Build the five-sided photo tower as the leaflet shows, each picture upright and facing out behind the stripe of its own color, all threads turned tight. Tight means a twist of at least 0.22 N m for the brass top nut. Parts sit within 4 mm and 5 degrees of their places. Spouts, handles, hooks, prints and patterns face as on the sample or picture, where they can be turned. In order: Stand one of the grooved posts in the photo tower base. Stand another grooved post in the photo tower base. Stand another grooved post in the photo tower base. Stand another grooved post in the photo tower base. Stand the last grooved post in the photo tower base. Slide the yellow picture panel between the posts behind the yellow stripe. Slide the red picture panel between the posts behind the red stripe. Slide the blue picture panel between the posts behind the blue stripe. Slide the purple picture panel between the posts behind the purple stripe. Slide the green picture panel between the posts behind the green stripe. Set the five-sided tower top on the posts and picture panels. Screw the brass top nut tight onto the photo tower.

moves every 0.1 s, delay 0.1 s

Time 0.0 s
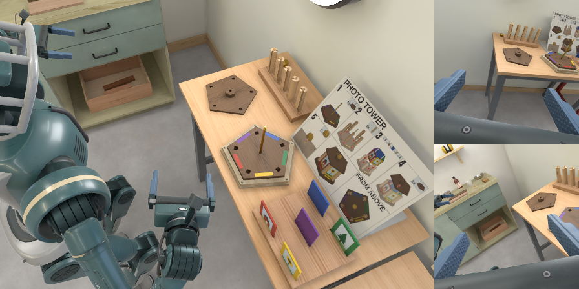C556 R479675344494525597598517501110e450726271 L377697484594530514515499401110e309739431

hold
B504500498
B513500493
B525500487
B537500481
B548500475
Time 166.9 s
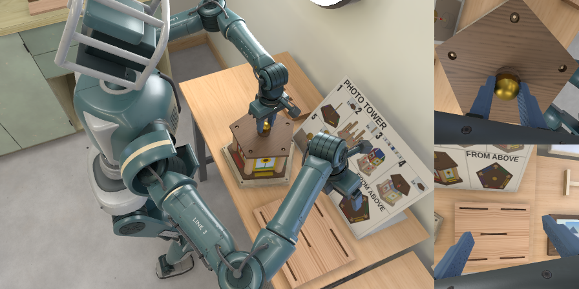C556 R576698340538592498557475422096e511666284 L535717406499600499415499447031e498660472

L500501501501538499500
L500501501501529499500
L500501501501513499500
L500501500500504500490
L500501500500502500490
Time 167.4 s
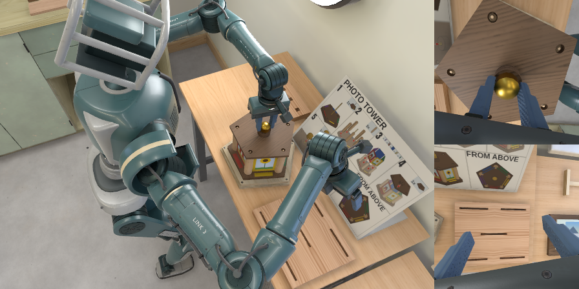C556 R576698340538592498557475422096e511666284 L535717406499600499402499480032e498661473

L500501500500502500490
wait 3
L500501500500501500500
L500501500500500500517
hold
hold
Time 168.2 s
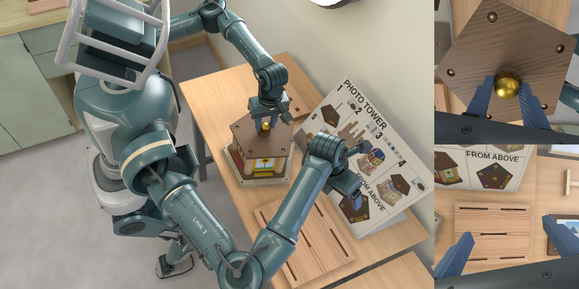C556 R576699340538592498557475422096e511666284 L535717406499600499402499479045e498661473

hold
hold
hold
L500492500
L500484500
L500477502500499500500
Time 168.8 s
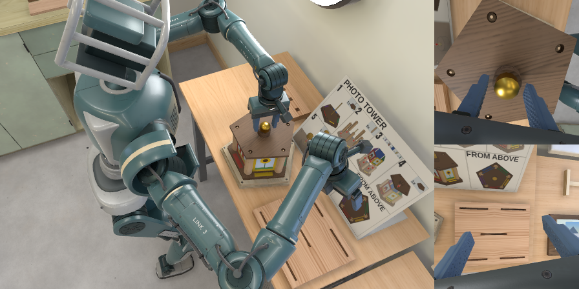C556 R576698340538592498557475422096e511666284 L535715406499600499402499480049e498659472

L499474506500498499505
L496477522501496497500
L493482539501492496513
L491488551501488494500
L490493556502486492510e471488549
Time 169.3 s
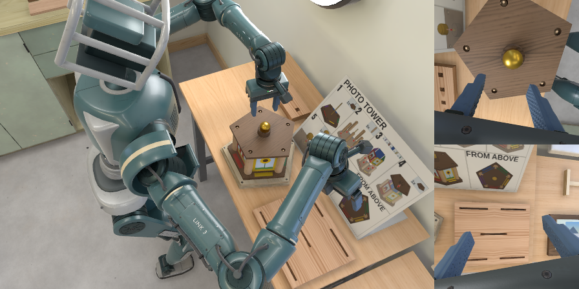C556 R576698340538592498557475422096e511666284 L533703419505600500405504471062e491653486

L489496557502484491500e467491548
L489496558501482490510
L490496558500481489500
L490495558499482489509
L490496558499483490500
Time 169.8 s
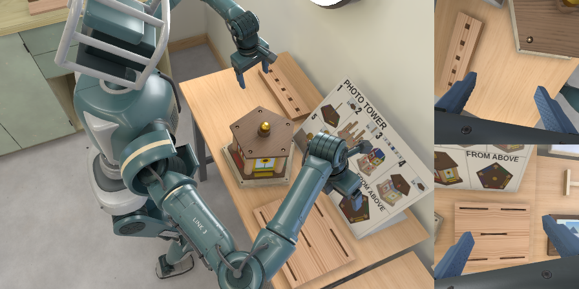C556 R576699340538592498557475422096e511666284 L527701450523597506421522442086e470652511

L490496557499485490504
L490496552499488492500
L491496545499491494500e461507520
L493498533500495497500
L496499522500497498500
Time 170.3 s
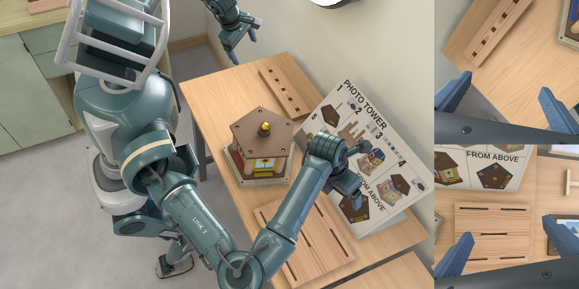C556 R576698341538592498557475422096e511666284 L522699477536593510441531425094e448656524

L498500511
hold
hold
hold
hold
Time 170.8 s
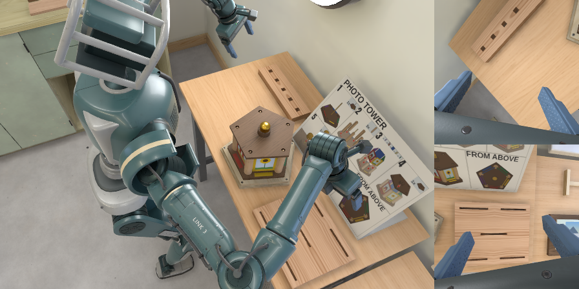C556 R576699340538592498557475422096e511666284 L522699481537592511443532425094e446657525

hold
hold
hold
hold
hold
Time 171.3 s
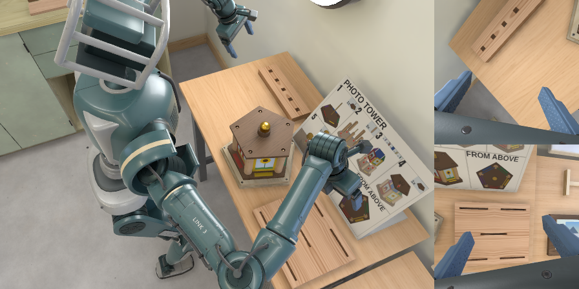C556 R576698340538592498557475422096e511666284 L522699481537592511443532425094e446657525

hold
hold
hold
hold
hold
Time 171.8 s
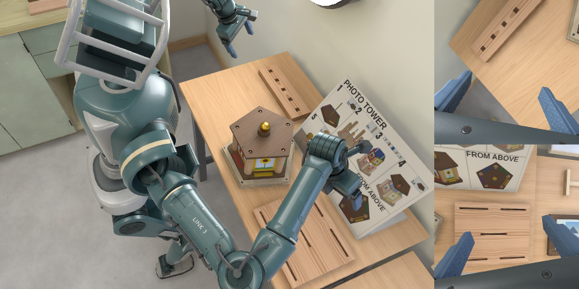C556 R576698340538592498557475422096e511666284 L522699481537592511443532425094e446657525

done
